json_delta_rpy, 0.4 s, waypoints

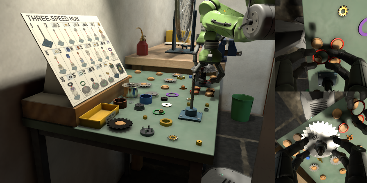R 258 1 914, 0 0 -100, 12 99 0, 61, tips 19 -39 146, 18 39 146, -18 38 146, -18 -40 146. L 174 122 851, 0 0 -100, 93 38 0, 24, tips 18 20 131, 18 -20 130, -18 -17 130, -18 18 131. Base. Camera -244 1046 1111, 64 -71 -30, -74 -67 1

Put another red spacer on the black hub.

{"right": {"position": {"x": 1.5, "y": -2.1, "z": 10.2}, "grip": 0.65, "thumb": {"thumb_x": -0.4, "thumb_y": -10.1, "thumb_z": 0.0}, "index": {"index_x": 0.0, "index_y": 11.0, "index_z": 0.0}, "middle": {"middle_x": 0.0, "middle_y": 11.0, "middle_z": 0.2}, "ring": {"ring_x": 0.0, "ring_y": -8.9, "ring_z": 0.0}}, "left": {"position": {"x": 3.5, "y": -5.8, "z": 5.7}, "grip": 0.08, "thumb": {"thumb_x": 0.0, "thumb_y": -3.8, "thumb_z": -1.5}, "index": {"index_x": 0.0, "index_y": 5.0, "index_z": -2.1}, "middle": {"middle_x": 0.0, "middle_y": 5.0, "middle_z": -2.0}, "ring": {"ring_x": 0.0, "ring_y": -3.8, "ring_z": -1.3}}, "base": {"forward": -0.1, "left": 0.0, "turn_left": 0.0}}
